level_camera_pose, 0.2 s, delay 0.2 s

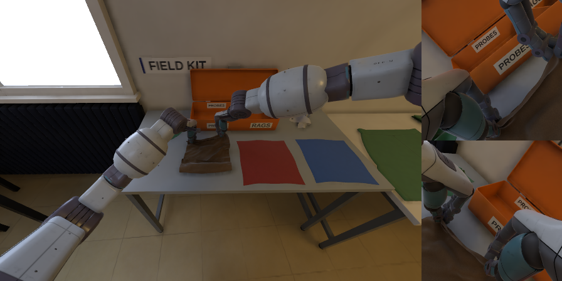R 58 536 583, 1 100 -6, -35 6 94, 0, tips 24 55 151, 30 71 154, 6 66 152. L -104 589 599, 0 100 3, -18 3 -98, 0, tips 22 -50 155, 34 -62 155, 6 -60 154. Base. Head 0 45. Camera 1449, 0 71 71, 100 0 0
R514634396501600494465506594000t500500500i500500500m500500500 L474647400500600503482503402000t500500500i500500500m500500500 B500500500 E500500

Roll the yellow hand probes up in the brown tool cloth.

R515634395501600496466505594000t501520490i499483493m500495497 L473642398501600502479502402000t502469487i494518492m501508495
